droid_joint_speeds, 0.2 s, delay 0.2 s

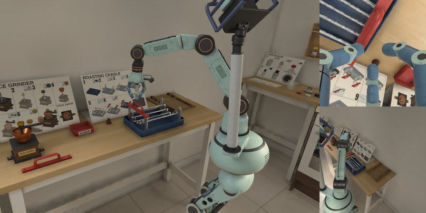R joints -32 23 77 -4 73 -37, 463 282 1119, 1 1 -100, 34 94 1, 31, tips 0 -23 146, 20 12 146, -20 12 147. Torso joints 281. Base. Camera -306 1282 1604, 48 -79 -39, -84 -54 6

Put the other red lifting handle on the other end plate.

[0.00, 0.00, 0.00, 0.00, 0.00, 0.00, 0.79, 0.000, 0.000, 0.000, 0.000, 0.000, 0.000, 0.000, 0.000, 0.000, 0.000, 0.015, 0.094, 0.00]
